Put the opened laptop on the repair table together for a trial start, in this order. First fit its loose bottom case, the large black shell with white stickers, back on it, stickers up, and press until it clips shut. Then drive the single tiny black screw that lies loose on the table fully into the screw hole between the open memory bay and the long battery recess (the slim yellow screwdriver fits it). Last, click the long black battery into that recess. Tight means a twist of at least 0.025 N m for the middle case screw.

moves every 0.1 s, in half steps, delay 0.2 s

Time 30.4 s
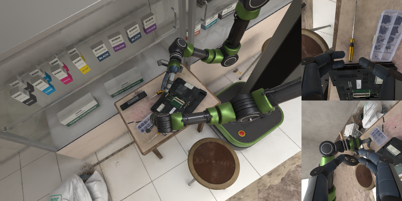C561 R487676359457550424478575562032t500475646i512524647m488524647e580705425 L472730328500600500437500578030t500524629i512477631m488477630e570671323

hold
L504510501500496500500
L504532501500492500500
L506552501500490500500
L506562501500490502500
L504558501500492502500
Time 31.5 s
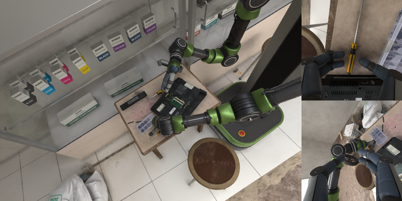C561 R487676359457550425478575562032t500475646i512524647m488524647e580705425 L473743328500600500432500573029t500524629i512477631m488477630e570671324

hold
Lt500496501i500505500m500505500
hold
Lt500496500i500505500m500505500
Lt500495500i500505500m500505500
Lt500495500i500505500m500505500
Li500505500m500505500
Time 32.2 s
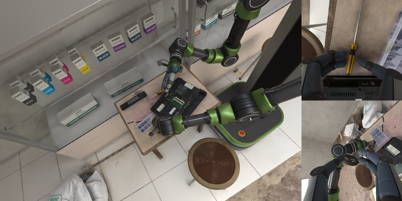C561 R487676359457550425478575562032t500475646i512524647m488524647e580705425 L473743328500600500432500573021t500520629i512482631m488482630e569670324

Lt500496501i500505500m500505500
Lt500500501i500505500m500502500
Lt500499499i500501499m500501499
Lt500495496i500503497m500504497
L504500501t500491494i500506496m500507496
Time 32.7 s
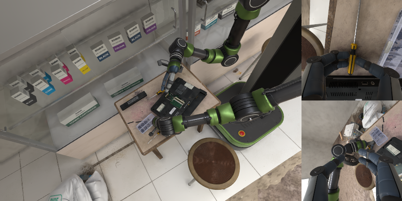C561 R487676359457550425478575562032t500475646i512524647m488524647e580705425 L473743328500600500432500573011t500516630i512487631m488487631e569670324

Lt500490494i500507496
L502498500t500492496m500507497
L502498500
L502500500
hold
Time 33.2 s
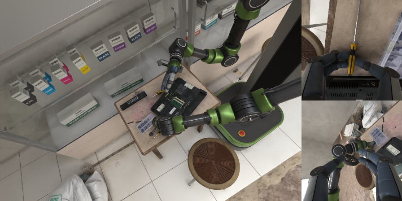C561 R487676359457550425478575562032t500475646i512524647m488524647e580705425 L473744328500600500432500573009t500514627i512488630m488487630e569670324

L502502500
hold
hold
hold
L504500499
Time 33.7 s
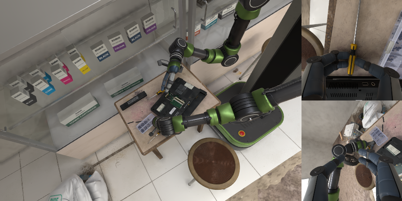C561 R487676359457550425478575562032t500475646i512524647m488524647e580705425 L473744328500600500432500573009t500514627i512488630m488487630e569670324

hold
hold
L502500500
hold
hold
hold
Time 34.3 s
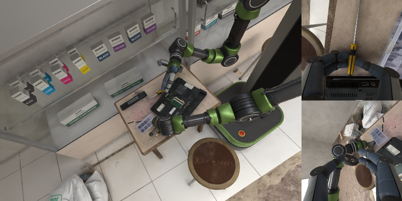C561 R487676359457550425478575562032t500475646i512524647m488524647e580705425 L473744328500600500432500573009t500514627i512488630m488487630e569670324

hold
R503500494 L504484501
R504500488 L504464499502498500500
R504502482 L504430499504496499500
R507502477 L508404499509494495500
R508504471 L512388500518488486500
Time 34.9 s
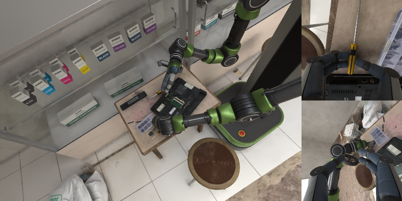C561 R487677358457550425478575562032t500475646i512524647m488524647e580705425 L473739328500600501431500573009t500514628i512488630m488487630e571672324

R509506465 L520382501525482479500
R509506461 L522382499532478474500
R510506459 L524382499534476474500
R510506459 L526386499534476472500
R509504463 L526388501532478474500
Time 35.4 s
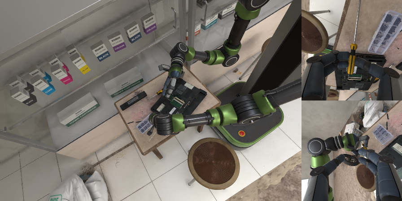C561 R488678352457550425478575562032t500475646i512524647m488524647e581705425 L476719328510598515424498565009t500514628i512488630m488487630e570670321

R508504469 L524398501529480476500
R508504473 L520412501527482479500
R505504476 L516430500522486483500t500493497m500508495
R505502480 L514448500516488486500
R504500486 L510466501
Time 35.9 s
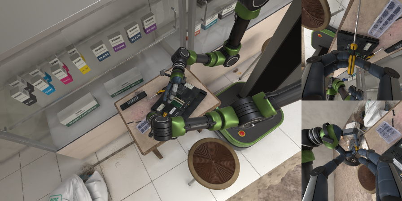C561 R489679345457550425478575562032t500475646i512524647m488524647e581705424 L481698329522590538415499552009t500514628i512488630m488487630e567666316

L506482501504496497500
L502492500
hold
hold
hold
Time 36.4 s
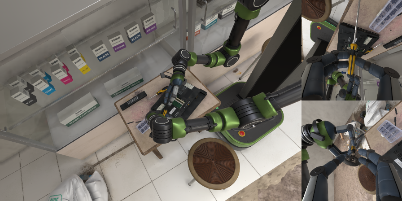C561 R490680343457550425478575562032t500475646i512524647m488524647e581705424 L482692329524586544413500549009t500514628i512488630m488488629e566664314

R495508489
R489518476 Lm500507497
R483526463
R479528459
R481524461
R484518470
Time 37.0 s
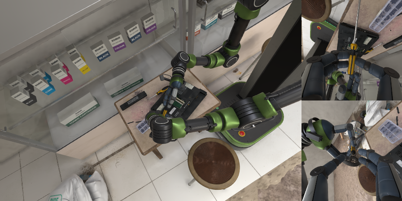C561 R487683339457550425478575562032t500475646i512524647m488524647e579705423 L482692329524586544413500549009t500514628i512488630m488488630e566664314

R492512481
hold
hold
hold
Rt500504500i500495500m500496500
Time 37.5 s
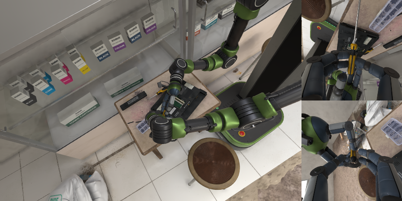C561 R485686334457550424478575562032t500475646i512524647m488524647e577705421 L482692329524586544413500549009t500514628i512488630m488488630e566664314

Rt500505500m500495500
Rt500505500i500494500m500495500
Rt500505500i500494500m500495500
Rt500505500i500495500m500495500
Rt500505500i500494500m500495500
Rt500505500i500494500m500495500
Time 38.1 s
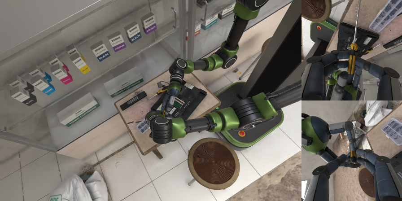C561 R485686334457550425478575562020t500481646i512517647m488518647e577705421 L482692329524586544413500549009t500514628i512488630m488488630e566664314

Rt500505500i500494500m500495500
Rt500505500i500500499m500495500
R502498500t500505500m500494500
Rt500500499m500494500
Rt500499500m500493500
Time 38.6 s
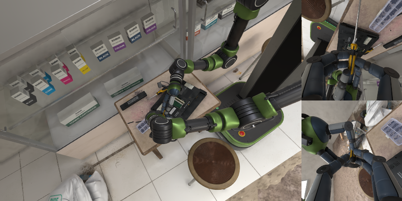C561 R485686334457550425478575562008t500488646i512514647m488512647e577705421 L482692329524586544413500549009t500514628i512488630m488488630e566664314

Rt500504498i500497499m500497498
Rt500509497i500494498m500496497
Rt500510496i500494498m500496497
Ri500494498
Rt500507497i500493498m500495498
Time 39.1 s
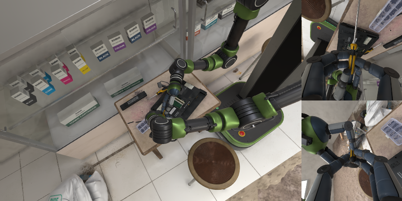C561 R485686334457550425478575562004t500490645i512514646m488508647e577705421 L482692329524586544413500549009t500514628i512488630m488488630e566664314

hold
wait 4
Lt500496498i500504498m500504498
Lt500500499i500501500m500501500
Lt500502500i500499500m500499500
Lt500502500i500497500m500497500
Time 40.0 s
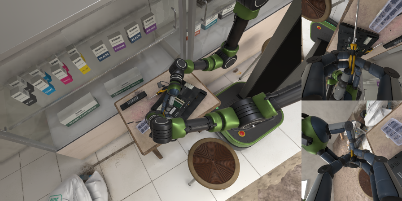C561 R485686334457550425478575562004t500490645i512514646m488508647e577705421 L482692329524587544413500549010t500515628i512488630m488488630e566664314

Lt500503500i500496500m500496500
Lt500508500i500490500m500490500
Lt500511500i500488500m500487500
Lt500508500m500490500
Lt500505501
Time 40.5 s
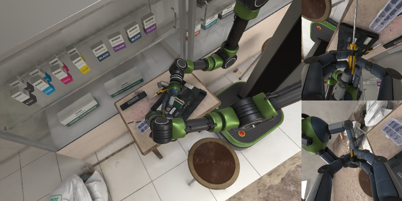C561 R485686334457550425478575562003t500491645i512514646m488508646e577705421 L482692329524586544413500549023t500521629i512481630m488481630e566664314

hold
hold
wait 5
Rt500510496i500492497m500493497 L499482492
Rm500492497 L496464481
Ri500491497 L495442463497502504500
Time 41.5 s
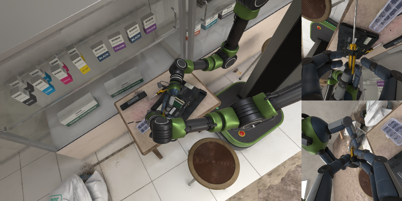C561 R485686334457550425478575562003t500491645i512514646m488508646e577705421 L482692329524586544413500549038t500528629i512473630m488473630e566664314

L501432450491504509500
L522448442481508518500
L546474442474510525500
L566498444470514530500
R500498500 L572508445467514532500
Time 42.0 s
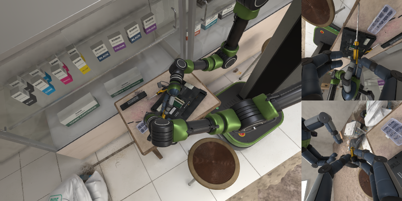C561 R485686334457550425478575562002t500491645i512514646m488507646e577705421 L482682321520590538414497551038t500528629i512473630m488473630e565661311

R493498505504502497500 L574512447465516532500
R483496510509506491500 L574514445465514532500
R469496518516510484500 L574514447465514532500
R456494524523514477500 L576514446465514532500
R447492531528518473500 L576514446465516532500
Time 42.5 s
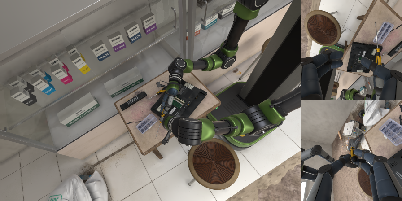C561 R483686335458553427481574565002t500491645i512514646m488507646e575705421 L496684309500599514421491561038t500528629i512473630m488473630e577677311

R441492536530520470500t500510495i500490496 L576516446465516532500
R436492538532520470500 L574516447465514532500
R434492538533520468500 L574516445465514532500
R435492536533522468500t500511495i500489496m500491496 L574516445465514532500
R436492538533522468500t500512494i500488495m500490495 L574516445465514532500
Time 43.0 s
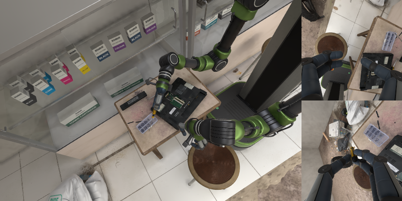C561 R471686341462574444503561579001t500492644i512514646m488507646e562702416 L510688297477597491430489571038t500528629i512473630m488473630e595691313

R436492538532522470500t500513494i500487495 L574516445465514532500
R436492538532520470500t500511495i500489496m500492496 L574516445465514532500
R435492536532520470500t500512494i500488495m500491496 L572516447465514532500
R435492536533520468500t500513494i500487495 L569516449467514532500
R435494536535520468500 L563514454470512528500
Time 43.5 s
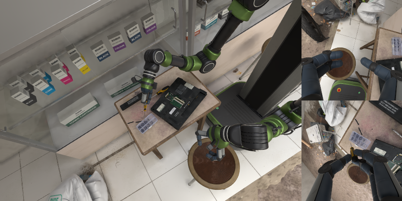C561 R456685350476592470529536589001t500492644i512514646m488506646e540691408 L526691284451582471441493581038t500528629i512473630m488473630e621702318

R435496536534520470500 L556514459472510525500
R437506534532520472500 L545510468477508521500
R443520533528518473500 L536508475484506516500
R458542525521514481500 L522504485
R478560515 L511502491
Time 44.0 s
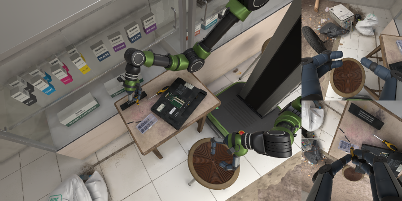C561 R444686357493599492545510589000t500492644i512514646m488506646e526680403 L535694276437568462448498585038t500528629i512473630m488473630e635705325

R491564507506504497500 L504500499498500502500
R500554502t500510496i500488496m500493497
R502534500t500508497i500490496m500494498
hold
L502500500
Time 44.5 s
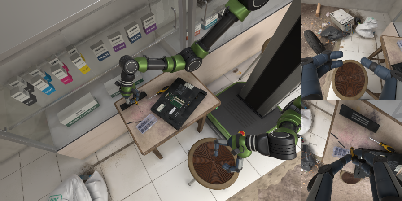C561 R440697360500600500549500587001t500492644i512514646m488506646e522677402 L537694274434564461449500586038t500528629i512473630m488473630e638705328

hold
hold
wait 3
R505510511
R506520517
R506528519
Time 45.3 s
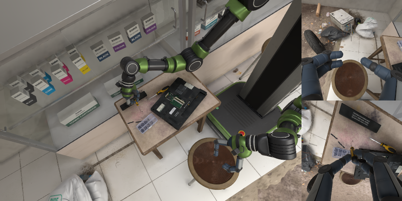C561 R440698360500600500549500587001t500492645i512513646m488506646e523678403 L537694274434564461449500586038t500528629i512473630m488473630e638705328

R504528513
hold
R504510503
hold
L502498500
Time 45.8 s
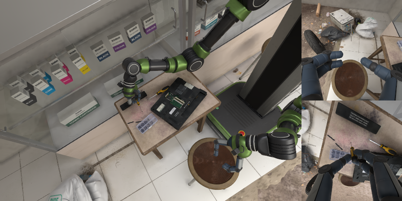C561 R441704362500600500549500587001t500492645i512513646m488506646e525680405 L537694274434564461449500586038t500528629i512473630m488473630e638705328

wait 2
R502490500
R502480500
R502470500
R502470500
R502478500
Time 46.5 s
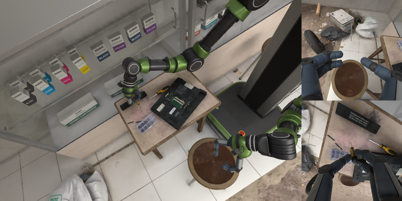C561 R441702363500600500549500587001t500492645i512513646m488506646e525680404 L537694274434564461449500586038t500528629i512473630m488473630e638705328

hold
hold
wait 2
R502492500 L502494500
R502480500e498482500 L502482500e498482498
R502464500e498464500 L502464500e498466498
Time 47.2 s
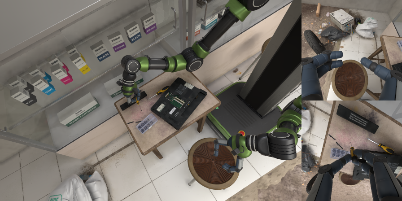C561 R441699362500600500549500587001t500492645i512513646m488506646e524679404 L537694274434564461449500586038t500528629i512473630m488473630e638705328

R502452500e500452500 L502454500e500452500
R502456500e500454500 L502456500e500454500
R502470500 L502472500e500470500
hold
hold
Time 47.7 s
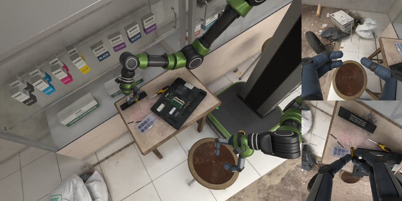C561 R441692362500600500549500587001t500492645i512513646m488506646e524671404 L537687274434564461449500586038t500528629i512473630m488473630e638698328

hold
R520496503500498500500
R540496505500496500500
R568498507502494500500
R588500508502492500500
